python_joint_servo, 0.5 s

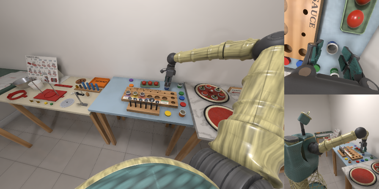R joints 141 58 21 95 -66 -67 -39, 715 -560 78, 0 1 -100, 82 -57 0, 58. Torso joints 555. Base. Head -24 41. Camera 127 -36 591, 69 -31 -66, -41 -91 0
arm.servo_j([2.465, 1.015, 0.360, 1.664, -1.146, -1.167, -0.680])
arm.gripper.move(0.058)
torso.move(0.555)
base.move(0.000, 0.000, 0.000)
head.move(-0.420, 0.720)

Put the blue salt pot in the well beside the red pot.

arm.servo_j([2.460, 1.015, 0.355, 1.659, -1.152, -1.159, -0.684])
head.move(-0.419, 0.720)
